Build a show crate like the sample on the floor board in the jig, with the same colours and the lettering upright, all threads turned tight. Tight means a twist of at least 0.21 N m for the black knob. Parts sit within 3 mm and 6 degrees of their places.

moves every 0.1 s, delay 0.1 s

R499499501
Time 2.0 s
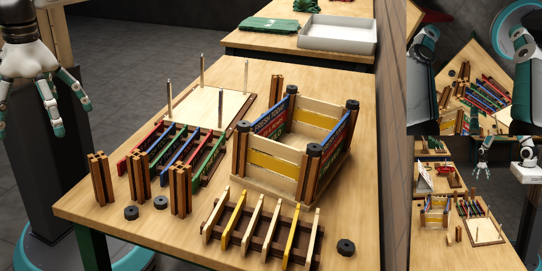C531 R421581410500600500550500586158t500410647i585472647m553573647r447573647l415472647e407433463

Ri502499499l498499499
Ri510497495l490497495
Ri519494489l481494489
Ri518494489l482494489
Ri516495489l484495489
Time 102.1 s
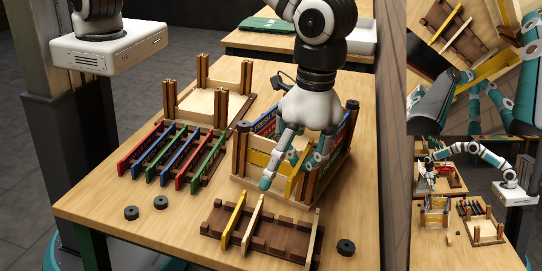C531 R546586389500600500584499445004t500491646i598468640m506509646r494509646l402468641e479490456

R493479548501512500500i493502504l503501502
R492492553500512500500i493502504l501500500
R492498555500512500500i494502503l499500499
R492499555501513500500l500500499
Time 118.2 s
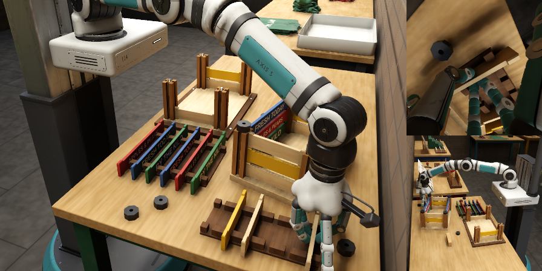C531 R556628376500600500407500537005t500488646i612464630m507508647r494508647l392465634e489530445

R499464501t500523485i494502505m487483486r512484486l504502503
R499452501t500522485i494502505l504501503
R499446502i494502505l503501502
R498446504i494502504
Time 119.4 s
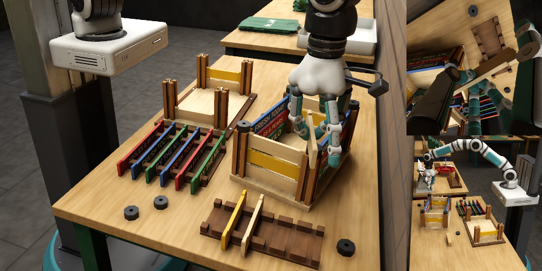C531 R552582400501600500401501514004t500490646i591470644m506508646r494508646l400467640e478482466

R490499553501488500500
R489499553501488500500
R489499553500487501500
R489499553500487501500
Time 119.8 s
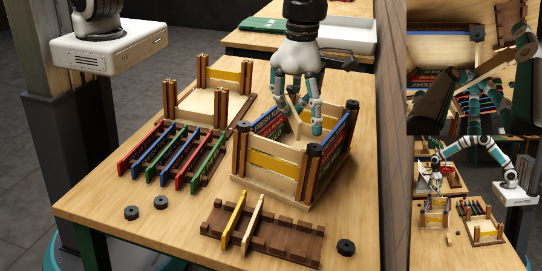C531 R547582424501600500400501495004t500490646i589471645m506508646r494508646l400467640e472471478

R490499553501488500500
R490499552501488500500
R489499552501488500500
R489499552501488500500
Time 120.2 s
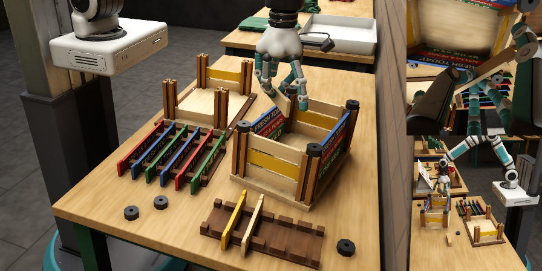C531 R543582447500600499403500476004t500490646i589471645m506508646r494508646l400467640e466463489

R490499552501488500500
R490499552501488500500
R490499552500488500500r511485488
R489499552500488500500
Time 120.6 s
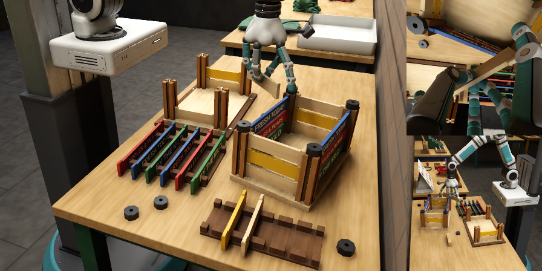C531 R539582470500600500409500458004t500490646i589471645m506508646r494508646l400467640e459459498

R489499552501488500500
R489499551501488500500
R489499551501488500500
R489499552501487500500
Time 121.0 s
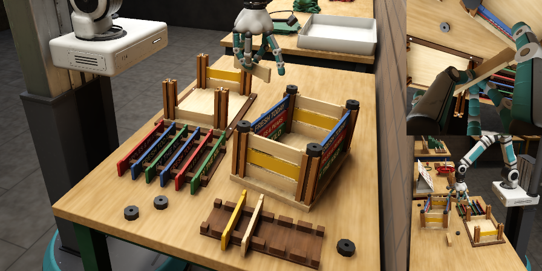C531 R534582493500600499418500442004t500490646i589471645m506508646r494508646l400467640e453456505

R489499552501487500500
R489499552501488500500
R490499552501488500500
R490499552501488500500m487482485
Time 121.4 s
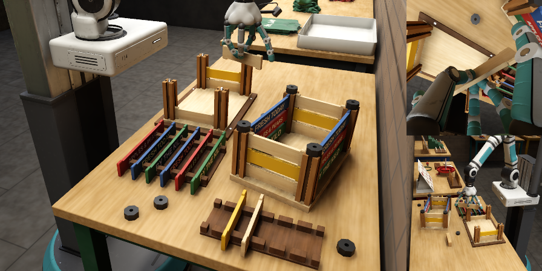C531 R530582517501600499431500428004t500490646i589471645m506508646r494508646l400467640e450455511

R490500551501488500500
R490500551501488500500
R490502552501488500500
R490504551501488501500
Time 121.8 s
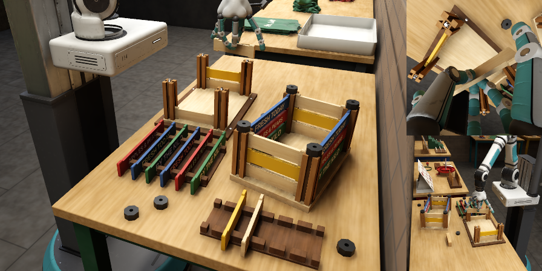C531 R525582540501600499446500416004t500490646i589471645m506508646r494508646l400467640e450456516

R491508548501488501500
R492511543501490500500
R494513529501493500500
R497512514501496500500
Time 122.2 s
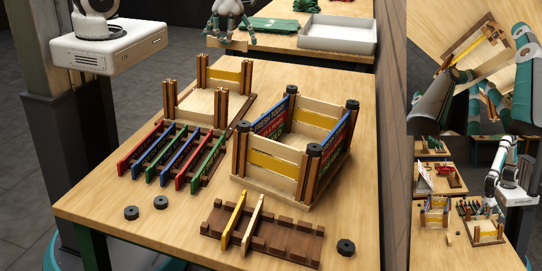C531 R521588561500600499461499408004t500490646i589471645m506508646r494508646l400467640e454458523

R499507504
hold
hold
hold
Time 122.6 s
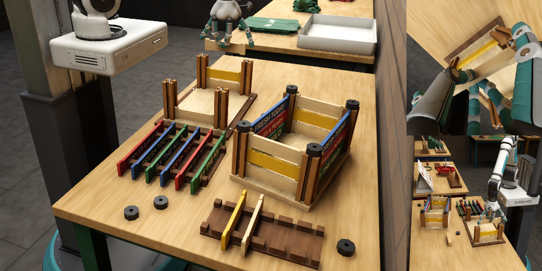C531 R521590562500600500462500407004t500490646i589471645m506508646r494508646l400467640e455458524

hold
Rt499522484r511486489
R500499498
hold
hold
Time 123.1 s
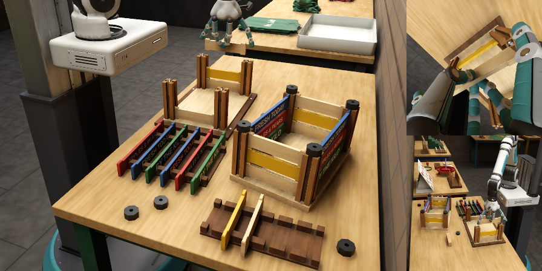C531 R521590562500600500462500407004t500490646i589471645m506508646r494508646l400467640e455458524

R499500499
hold
R499499499
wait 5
R498505499498499497500
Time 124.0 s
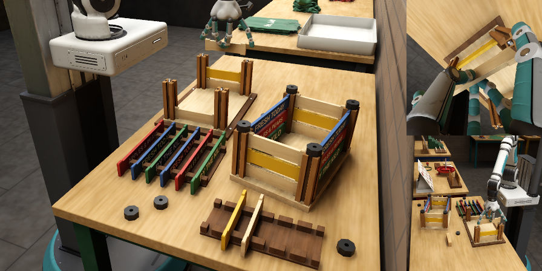C531 R521590562500600500462500407004t500490646i589471645m506508646r494508646l400467640e455458524

R498511499496499495500
R498510500
R499507500
R498505499
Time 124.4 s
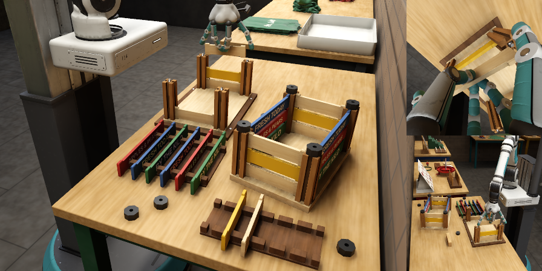C531 R521594562504600497463498407004t500490646i589471645m506508646r494508646l400467640e457459526

R498503499
R498502499
R499502500
R499503500
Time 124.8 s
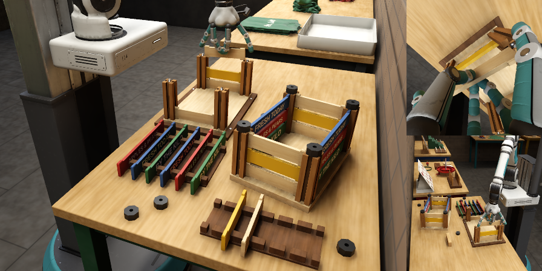C531 R521595562504600497463498407004t500490646i589471645m506508646r494508646l400467640e458460526

R500503499501500501500
R500504498501500502500
R501504499502500503500
R500503499
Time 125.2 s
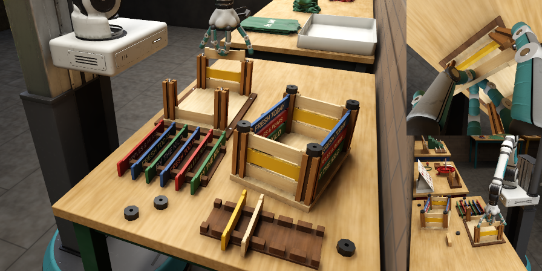C531 R521598562501600498463499407004t500490646i589471645m506508646r494508646l400467640e460461527

hold
R499499500500500500500
Rt499522485m487481484r511487490
R499500499t499522485
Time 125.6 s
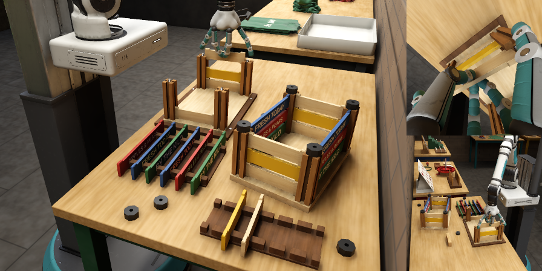C531 R521598562501600499463499407004t500490646i589471645m506508646r494508646l400467640e460461527

R499503499t499521485
R499508499t499521484r511486489
R499513499t499522484
R499516500t499522484
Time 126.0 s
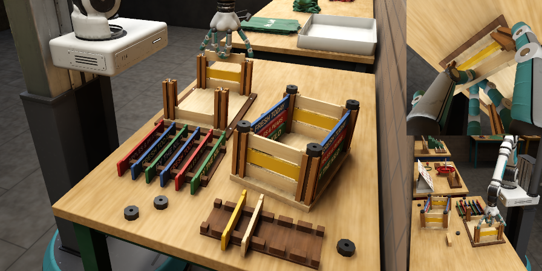C531 R521601561501600499463499407004t500490646i589471645m506508646r494508647l400467640e463462528

R499512500t499521485
R499506499500500500500t499521485
R499502499t499521485
Rt499521485
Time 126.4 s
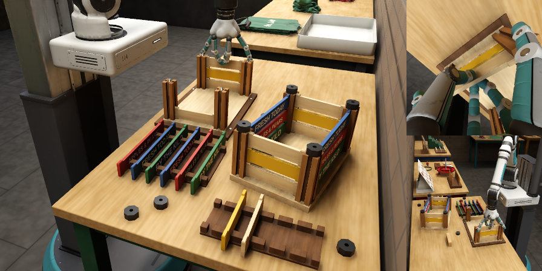C531 R521605561500600498463499407004t500490646i589471645m506508646r494508646l400467640e465464530

Rt499521485
Rt499521485
Rt499521485
Rt499521485
Rt499511493m493490493r506493495
Rt500501500m500499500r500499500
Rt500499500m500501500r500501500
Rm500501500r500501500
Rt500500499m500500499r500501499
Rt500499499m500500499r499501499
Rt500495499i502500499m502503499r497503499l499500499
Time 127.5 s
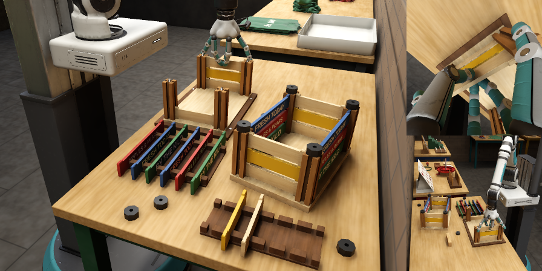C531 R521605562500600498463499407009t500488646i589471645m507510647r493510647l400467640e465464530

Rt500493500i512496493m503504500r497504500l493498495
Ri516495491m503504500l490497492
Rt500498501i516495490
Ri513496490l493498494
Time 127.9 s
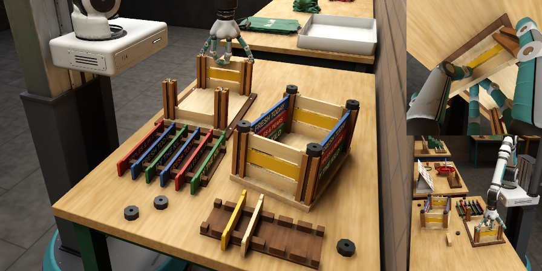C531 R521606562500600498463499407019t500482646i601467639m510514647r490514647l394465635e465464530

Ri509497493l495498496
hold
Ri504499497
Rl499500499
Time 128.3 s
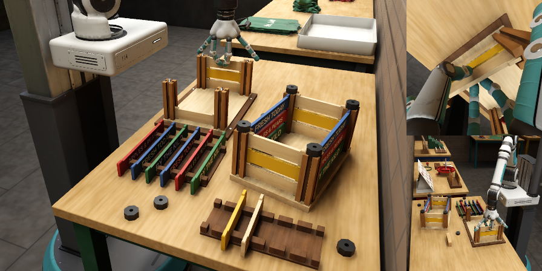C531 R521605562500600499463499407019t500482646i612464630m510515647r490514647l389464631e465464530

R499495499l498500498
R499489499
R499480499l497499497
R499472500
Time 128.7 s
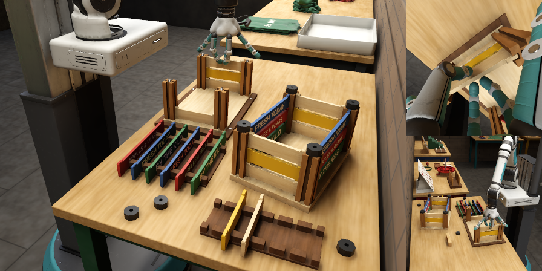C531 R521601561500600499463499407019t500482646i613464629m510515647r490514647l390464632e462462528

R499472500
R499479499
R499488499
R500495500
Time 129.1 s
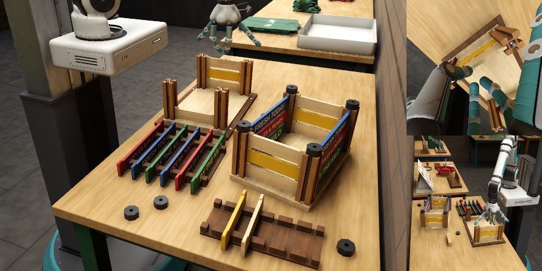C531 R521592561501600499463499407019t500482646i613464629m510515647r490514647l388464630e457459525

hold
hold
hold
B497498500
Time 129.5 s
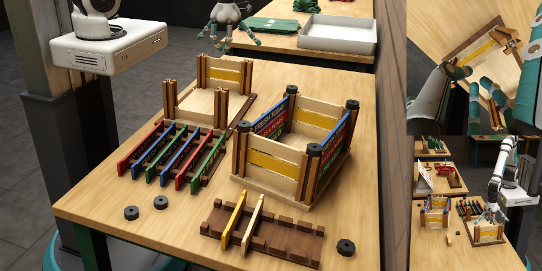C531 R521592562500600499463499407019t500482646i613464629m510515647r490514647l388464630e457459525

B487493500
B474485500
B462479500
B454474500
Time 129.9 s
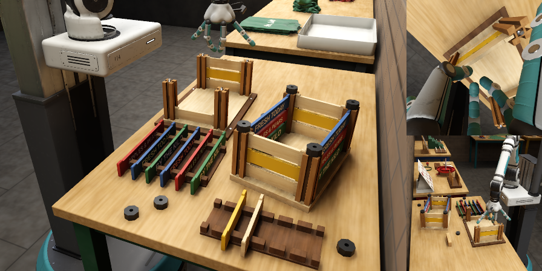C531 R510592560500600499463499407019t500482646i613464629m510515647r490514647l388464630e445459523

B450472500
B452472500
B457476500
B466481501
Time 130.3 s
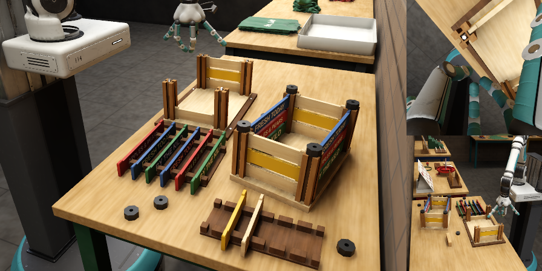C531 R485592557501600499463499407019t500482646i613464629m510515647r490514647l388464630e422459520

B478488501
hold
hold
hold
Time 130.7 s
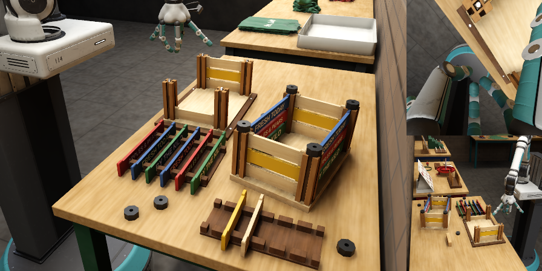C531 R479592557501600498463499407019t500482646i613464629m510515647r490514647l388464630e415459520

hold
hold
hold
hold
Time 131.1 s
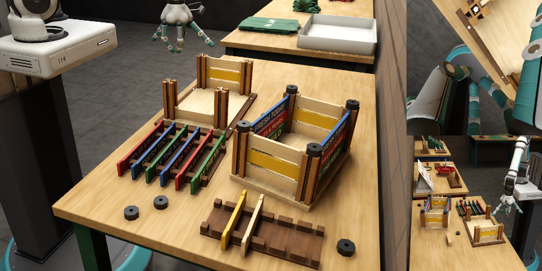C531 R479592556500600499463499407019t500482646i613464629m510515647r490514647l388464630e415459520

hold
R501499491500498500500
R503499480500495500500
R507499465500492500500
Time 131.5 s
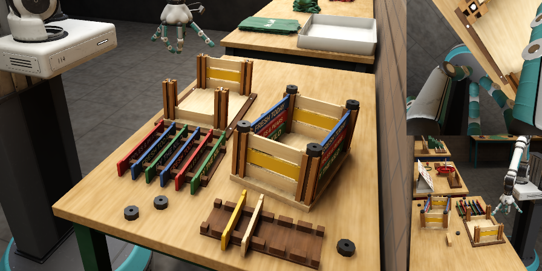C531 R480592553500600499466499406019t500482646i613464629m510515647r490514647l388464630e415459518

R510499454500490500500
R511499449500488500500
R511499448500487500500
R511500448500488500500
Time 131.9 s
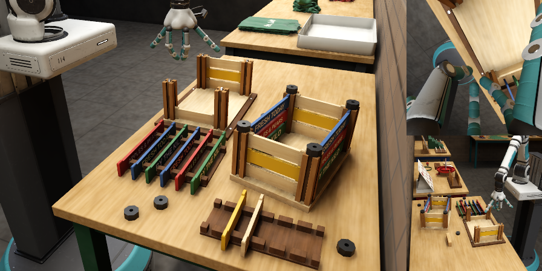C531 R485592531500600499483499401019t500482646i613464629m510515647r490514647l388464630e415458511

R511500448500488499500
R511499448499487499500
R511499448499487500500
R511499448499488500500
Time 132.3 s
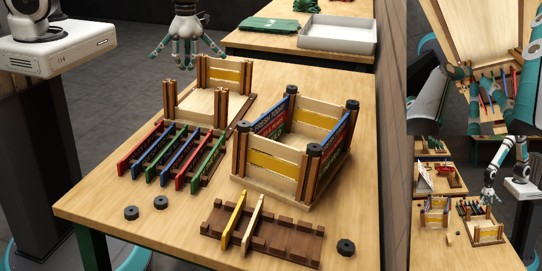C531 R491592509501600500502500400019t500482646i613464629m510515647r490514647l388464630e417458505

R511499448499488500500
R511499448499487500500
R511500448500487500500
R511499448500488500500
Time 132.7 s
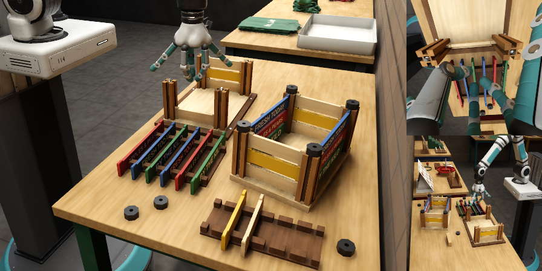C531 R496592486500600500521500402019t500482646i613464629m510515647r490514647l388464630e422460497

R511499448499488500500
R510499449499488499500
R510499449499488499500
R510499448499487500500
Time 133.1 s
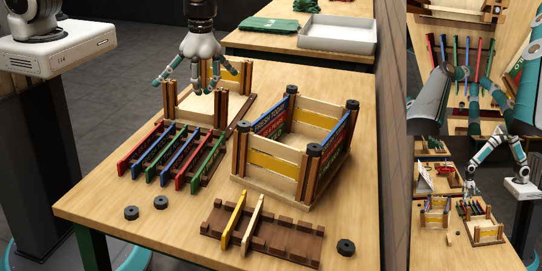C531 R502592463501600500539500408019t500482646i613464629m510515647r490514647l388464630e427464489

R511499448500487500500
R511499448500488500500
R511499448499488500500
R511499448499488500500
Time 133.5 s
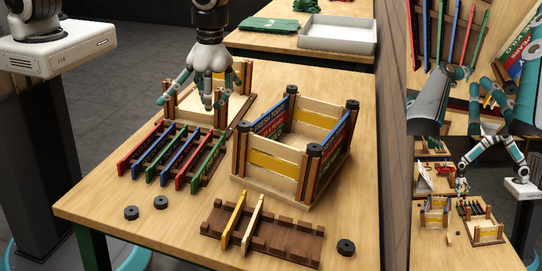C531 R507592440500600500556500417019t500482646i613464629m510515647r490514647l388464630e433470479

R511499448499488500500
R510499449499487499500
R510499449500487499500
R511499448500488500500
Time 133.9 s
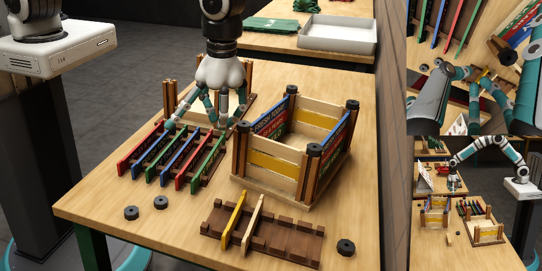C531 R513592415500600501572500431019t500482646i613464629m510515647r490514647l388464630e439479468

R511500448499488500500
R511504450499488500500
R510511454499488500500
R507527466499488500500
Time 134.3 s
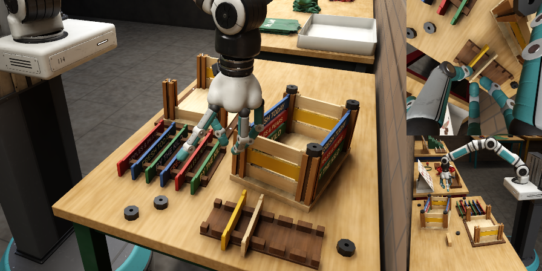C531 R518594396500600500583501444019t500482646i613464629m510515647r490514647l388464630e445494456

R504541480500488499500
R501547492500488499500
R500544498499489500500
R499533501499493500500
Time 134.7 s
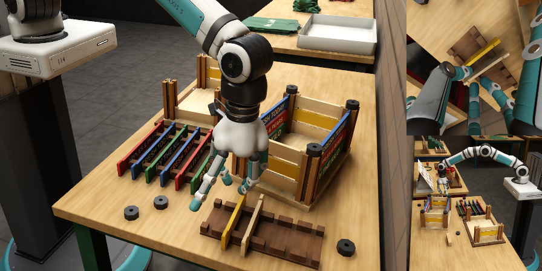C531 R519615390499600501592501461019t500482646i613464629m510515647r490514647l388464630e449507450

R499520502499496499500
R499508501
hold
hold
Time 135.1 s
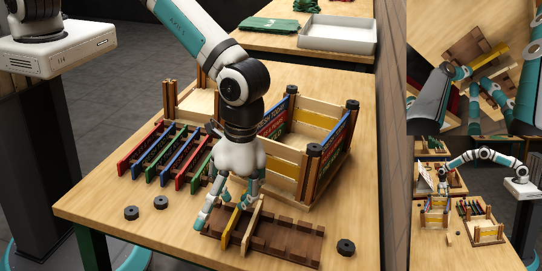C531 R519619390500600500593500463019t500482646i613464629m510515647r490514647l388464630e450510449

hold
hold
R499499501
R499499502
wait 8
R500507500
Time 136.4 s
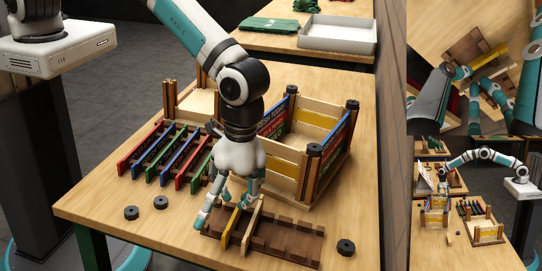C531 R519619391500600500593500463019t500482646i613464629m510515647r490514647l388464630e450509449

R500515501
R500519501
R499518501t500501500m499498500r501498500l499500499
R499515500t500504500m497496500r503496500
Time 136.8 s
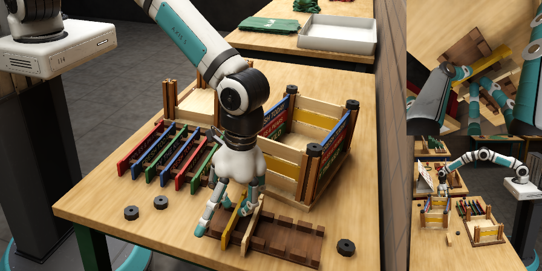C531 R520626391500600500593500463019t500482646i613464629m510515647r490514647l388464630e451514448

R499510500
R499505500t500504500m497495500r503495500
Rt500504501m497495500r504495500l498499498
Rt500504501m497495500r504495500
